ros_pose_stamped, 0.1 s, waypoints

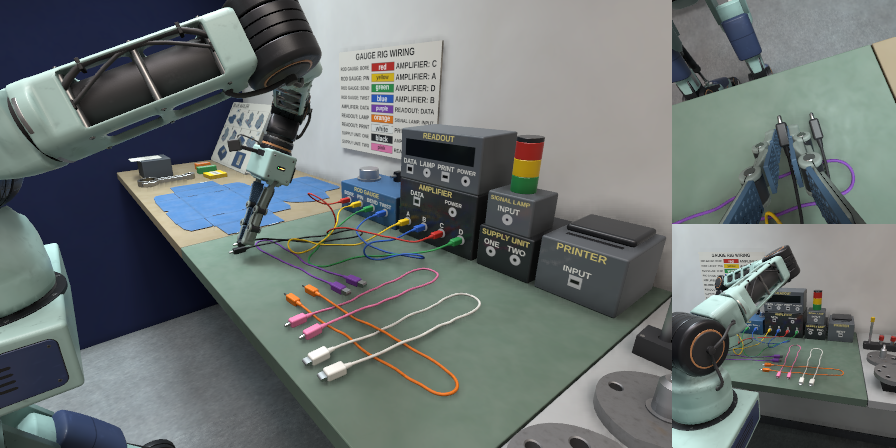R 417 196 56, -43 2 -90, 4 100 0, 12. Base. Camera 131 -537 355, 54 77 -35, 81 -58 -3
pose: {position: {x: 0.4174, y: 0.1965, z: 0.0560}, orientation: {x: -0.017, y: -0.975, z: -0.006, w: 0.220}}
gripper: {position: 0.0119}
base: {forward: 0.0000, left: 0.0000, turn_left: 0.000}

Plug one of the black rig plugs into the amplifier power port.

pose: {position: {x: 0.4253, y: 0.1909, z: 0.0729}, orientation: {x: -0.068, y: -0.973, z: -0.017, w: 0.219}}
gripper: {position: 0.0001}
base: {forward: 0.0001, left: 0.0001, turn_left: 0.000}
